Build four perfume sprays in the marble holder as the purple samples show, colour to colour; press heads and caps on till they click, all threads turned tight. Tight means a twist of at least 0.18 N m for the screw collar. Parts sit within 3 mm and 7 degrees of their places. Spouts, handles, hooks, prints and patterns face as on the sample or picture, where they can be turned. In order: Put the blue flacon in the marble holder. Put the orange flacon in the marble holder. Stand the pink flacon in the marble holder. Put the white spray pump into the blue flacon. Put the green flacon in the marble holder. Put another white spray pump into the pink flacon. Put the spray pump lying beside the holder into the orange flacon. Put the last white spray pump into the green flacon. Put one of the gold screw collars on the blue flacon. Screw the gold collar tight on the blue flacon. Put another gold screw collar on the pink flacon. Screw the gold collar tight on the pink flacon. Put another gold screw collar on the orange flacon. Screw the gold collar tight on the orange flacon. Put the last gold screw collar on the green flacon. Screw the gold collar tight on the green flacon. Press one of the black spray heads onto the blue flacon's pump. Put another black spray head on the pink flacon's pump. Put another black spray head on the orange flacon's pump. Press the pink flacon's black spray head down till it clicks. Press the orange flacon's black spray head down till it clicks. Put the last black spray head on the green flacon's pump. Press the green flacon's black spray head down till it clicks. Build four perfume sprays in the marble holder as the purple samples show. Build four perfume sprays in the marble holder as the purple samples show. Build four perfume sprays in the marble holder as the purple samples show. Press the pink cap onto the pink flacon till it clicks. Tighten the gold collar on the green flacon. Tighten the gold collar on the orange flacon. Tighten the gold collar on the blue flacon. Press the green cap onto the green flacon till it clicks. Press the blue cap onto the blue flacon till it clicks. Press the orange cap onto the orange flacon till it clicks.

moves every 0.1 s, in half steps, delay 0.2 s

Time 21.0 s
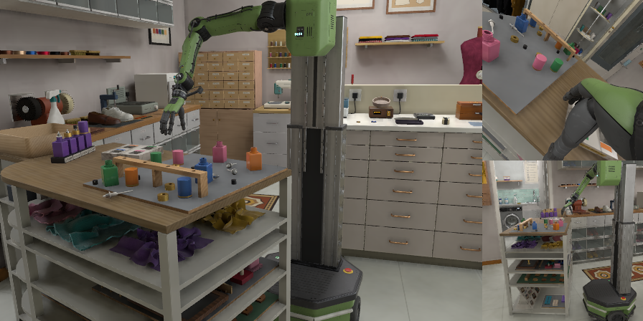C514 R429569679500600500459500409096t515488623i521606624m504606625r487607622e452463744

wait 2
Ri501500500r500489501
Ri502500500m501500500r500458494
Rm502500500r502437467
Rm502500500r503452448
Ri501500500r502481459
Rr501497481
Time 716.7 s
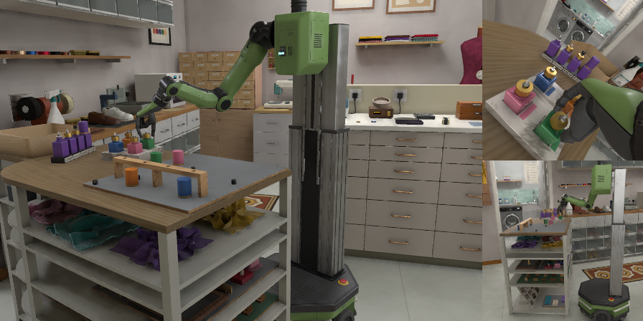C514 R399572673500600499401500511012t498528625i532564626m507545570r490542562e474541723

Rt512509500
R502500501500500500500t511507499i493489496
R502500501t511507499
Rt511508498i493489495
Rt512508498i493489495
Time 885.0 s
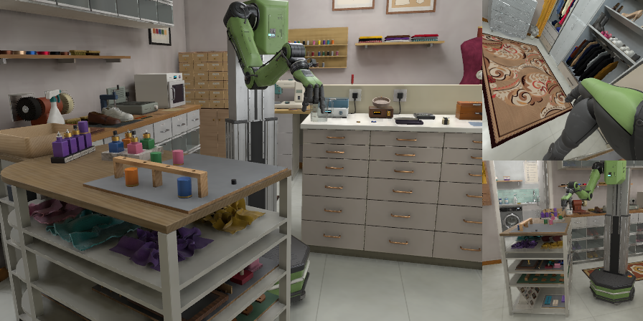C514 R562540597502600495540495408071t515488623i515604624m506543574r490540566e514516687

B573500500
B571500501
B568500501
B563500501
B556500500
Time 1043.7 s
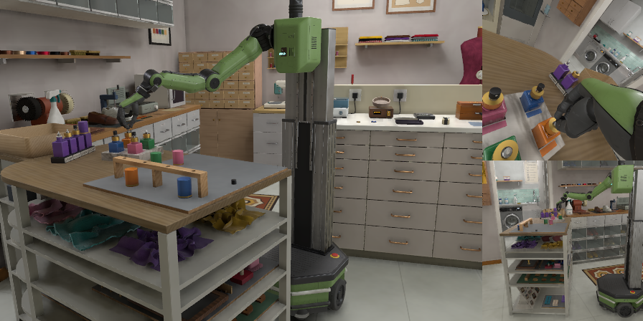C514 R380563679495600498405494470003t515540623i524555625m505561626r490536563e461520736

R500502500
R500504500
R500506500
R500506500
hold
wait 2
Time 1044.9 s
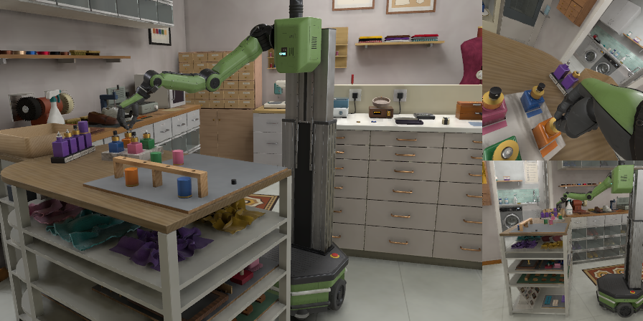C514 R380563679494600498405494470003t515540623i524555625m505562626r490536563e461520736

hold
hold
Ri498501500r501498502
hold
Rr500498502
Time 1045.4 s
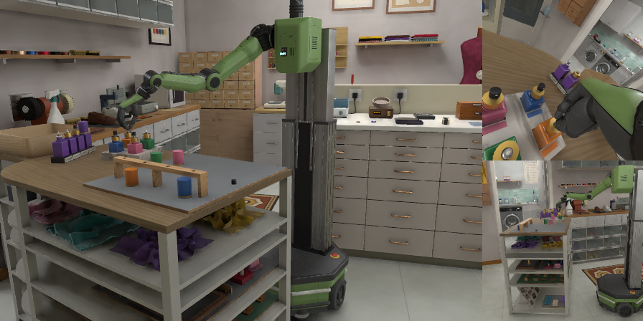C514 R379564679494600497405494470003t515540623i524555625m505561626r490536564e461519736

Rt502518492i498495499r500499502
Rt501517493
Rt500516493m501493497
hold
hold
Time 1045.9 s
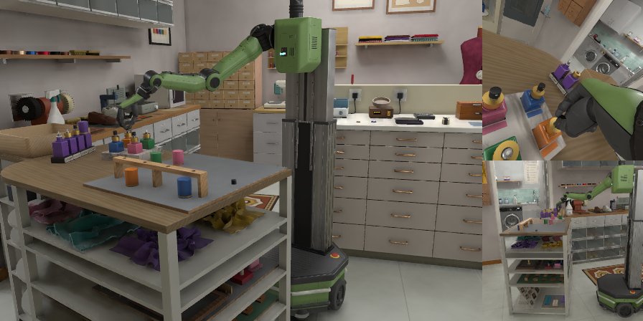C514 R379564679495600497405494470004t517543623i524560627m504562626r491533567e461520736

hold
R500510500
R499506502
R499504502
R499502502
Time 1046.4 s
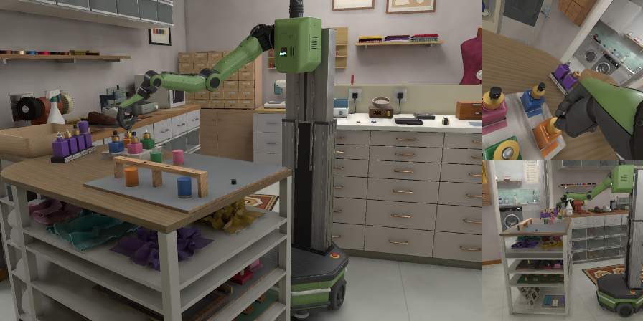C514 R380564679495600498405494470004t516543622i524561627m504564626r491533567e461520736

hold
hold
hold
Rt499494502i500493498m502498499r499507499
R500504500t500504499i499489496m502493497r499507498
Rt501515494i497486495m501489495r500504497
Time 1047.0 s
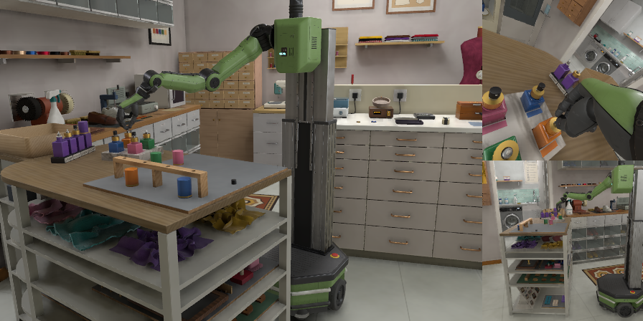C514 R379563679495600498405494470004t516544622i524561627m504564626r491533567e461520736

Rt503526487i497487495m500487494r500500497
Ri497490496r500500497
Rt505525488m500486494r500500497
Rt505523489r500500497
R502504501m499484493r500500497
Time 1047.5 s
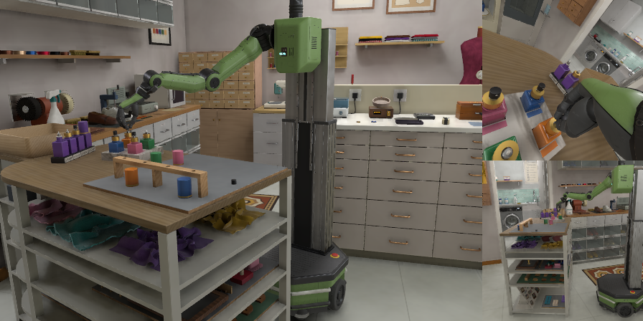C514 R379563679495600498405494470002t515542623i524554625m506564626r490539563e461520736

R503504502
R503508502m500484493r500501498
R502510501
R502512501
R502514501r500501499
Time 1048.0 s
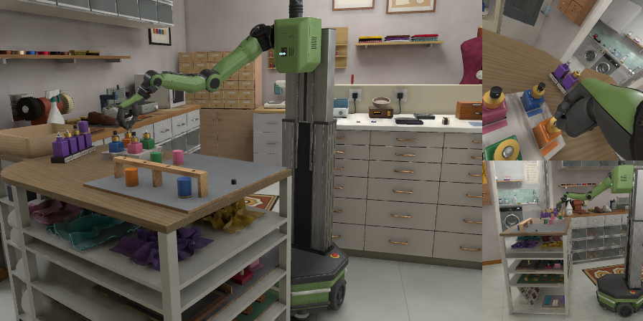C514 R380563679495600498405494470002t516543622i524555625m505564626r490540559e461520736

hold
R500514500
Ri498491497m500483493r500501499
hold
hold
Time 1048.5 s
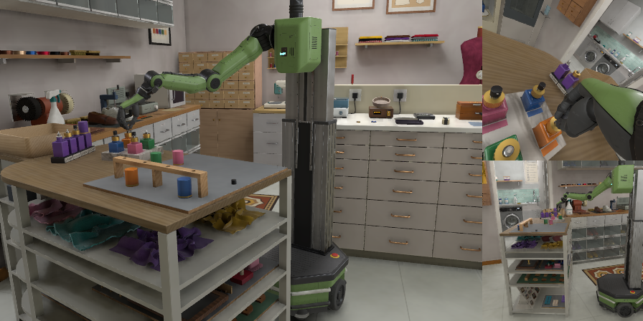C514 R380564679494600497405494470001t516543622i524555625m505565626r490541557e461520736

R502514501t505522489i497492497r500501499
R504514501
hold
R503518500
hold
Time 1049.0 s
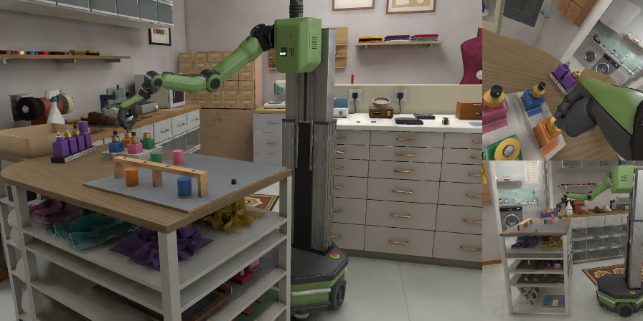C514 R380564679494600497405494470000t517544622i524554625m505565626r490543556e461521737

R503520500
hold
hold
hold
R504520501499496504500
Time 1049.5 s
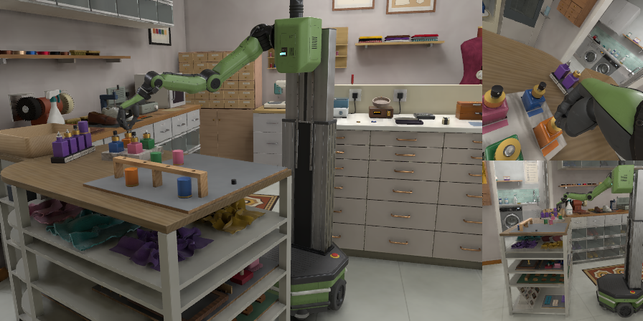C514 R380564679494600497405493469000t517545622i524554625m505565626r490543556e462521737

R506520502499490512500
R508520503499488516500
R507520505499488516500
R507520505499488516500t502519490i498493497m501483493
R506520502500488514500
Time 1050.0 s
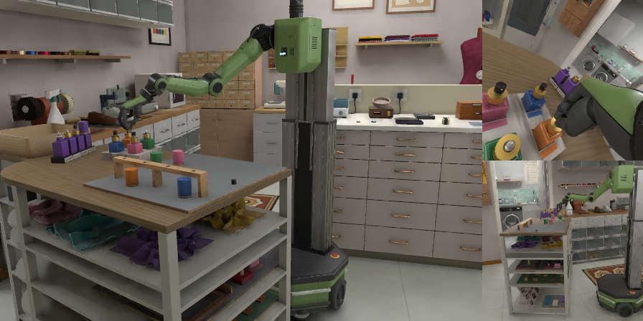C514 R381564679485599495408484464000t518545622i524554625m505565626r490543556e463525740

R504520501499492509500
R503518500500496503500
hold
hold
R500520500
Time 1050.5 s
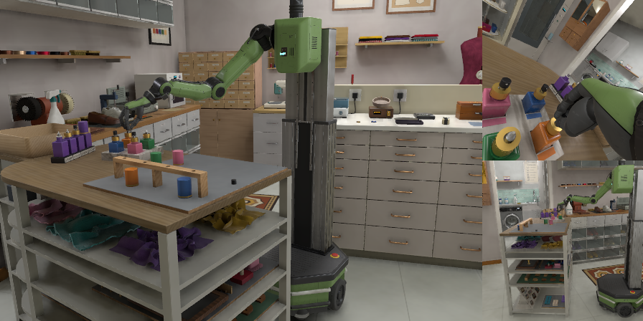C514 R381565680475597491413474458000t518546621i525555625m505566626r490543556e466530746

R502524501
hold
R500524500
R500524500
hold
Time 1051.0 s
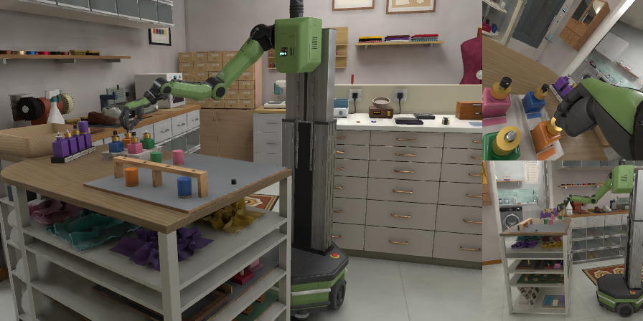C514 R381565680475596491413474458000t518546621i525555625m505566626r490543556e466530746

hold
R500526500
R500528500
hold
hold
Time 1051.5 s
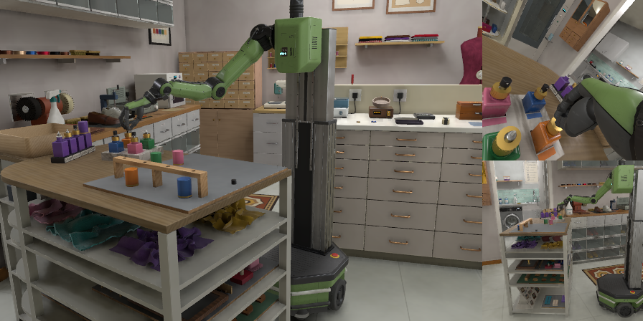C514 R381565679475596491413474458000t518547621i525555625m505567626r490543556e466530746

Rt501517492m500481492
hold
hold
R502530501
R502534501
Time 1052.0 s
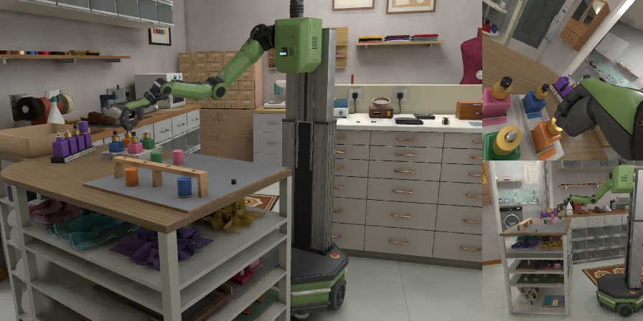C514 R381565679475596491413474457000t518546621i525555625m505566626r490543556e466530746

hold
Rt500516492i496487494m500482493
hold
hold
hold
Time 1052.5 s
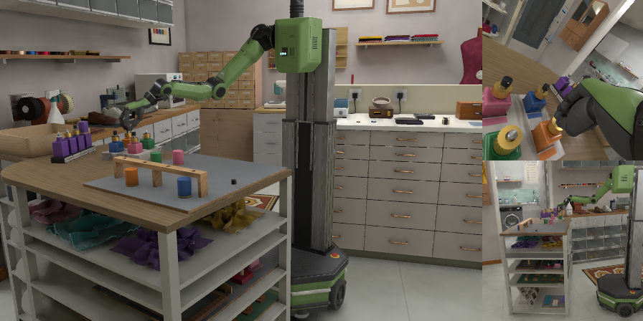C514 R381566679475596491414473457000t517547621i524553624m504567626r490543556e466531746

hold
R498520499t502513494i498492497
R498512499
R498508499
R500496497t503512494
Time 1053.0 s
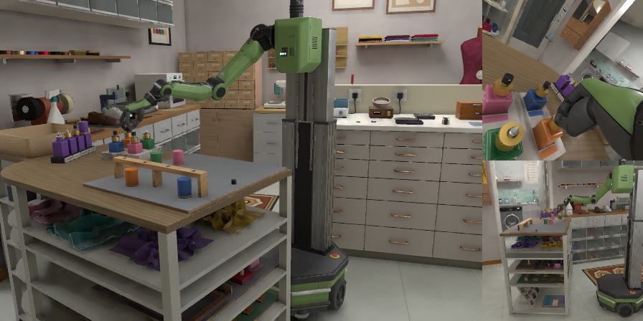C514 R381567680476597492413475457000t516549620i522548623m504565626r490543556e466531746

R501490498m501489495
R501488498t504509496i500498499m501491496
R501492498t504506498i500499500m501492497
Rt503500501i500502501m501496499
Rt503499501i500503501m501497499
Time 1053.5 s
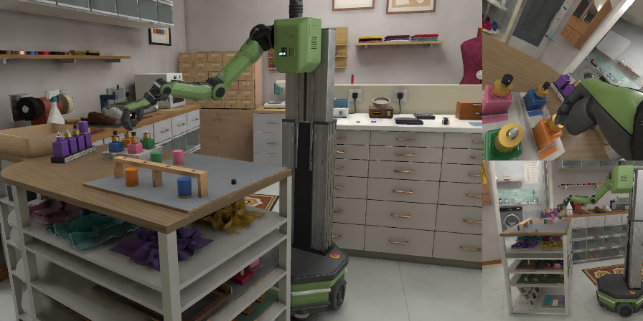C514 R381566680476597492413475458000t513553619i522545621m505557623r490543556e466531746

Rt503502499i500501500m500495498
Rt504505498i500499500m500492497
Rt504507497i499497499m500491496
Rt505510495i499496498m500490495
Rt505511495i499495498m500489495
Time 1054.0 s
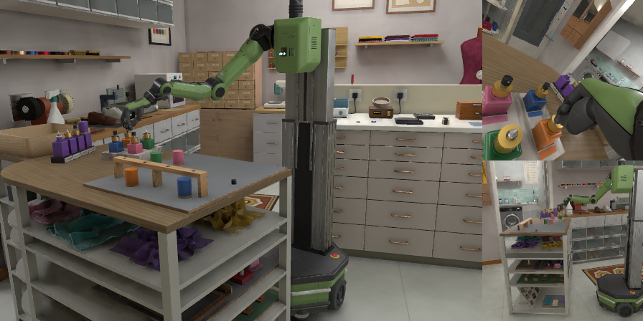C514 R381566680476597492413475458000t513553619i522546622m505559625r490543556e466531746

R501498498t504506497i499498499m500492496r500501499
R509488491503496500500t502498501i500503502m500496499r500501498
R517476480507492500500t502496502m500497499
R530468467512484501500t504505498i499498499m500492497r500500501
R541470455516478501500t505513493i498494496m500488494
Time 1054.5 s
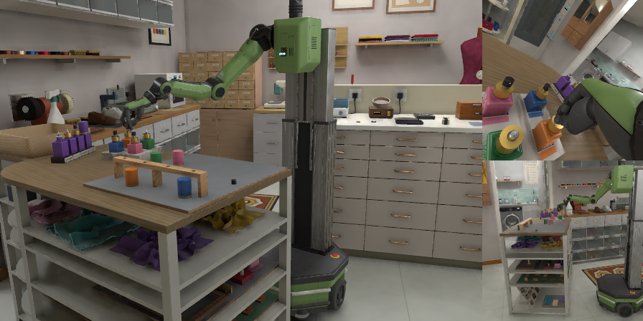C514 R382564679477597493414476456000t513552619i522546623m505559625r490544554e466530745

R553482449519472501500t505513494i498494497
R558496445522468500500t505512494
R562510446523468499500
R563518449521468498500t504508496i500497499m500490496r500500499
R566524451520466499500t503501500i502501501m501494498r500501498
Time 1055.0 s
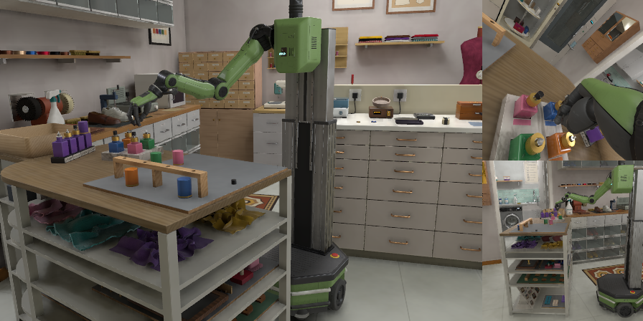C514 R394560667476597503426484435000t512553619i521545622m505558625r490544555e470530738

R568526452520466499500t502492503i503505503m501499500
R570530456519466497500t501491503m501500500r500499501
R572532460519466497500m500499500r500498503
R574538464519466497500i501503501r500498504
R573542468519466497500r500499504
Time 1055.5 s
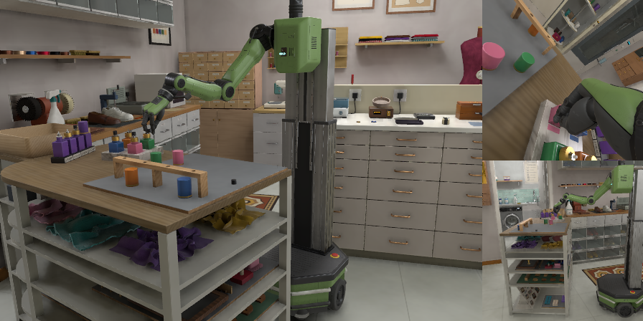C514 R411566656475596513449499414000t513550620i524547625m506559626r490543555e477531729

R573542473518468495500t501495501
R569542478515470496500m500498499
R563542480514472498500i501503501r500500501
R557540484512474496500i501502501
R548538487511480495500t502508497i500497499m500494497
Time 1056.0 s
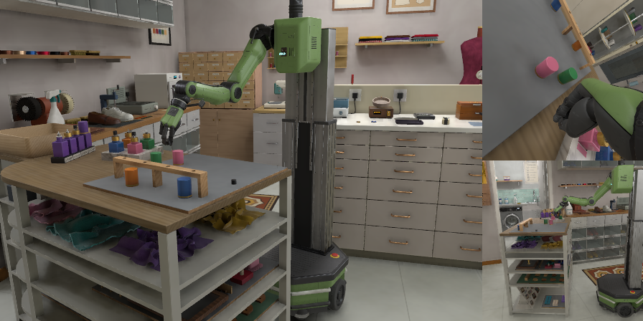C514 R428577650473594521475514404000t512545621i524549625m506559626r490542559e485533723

R540534491509484497500t503518493i498492497m500489495
R532526493507486497500t503520490i497490495m500489494r500500498
R525520496504490498500t502510496i498496498m500494497r500501497
R516512499503494500500t501500500i499502501m500498499
Rt500493502i500505502m500501500r500501498
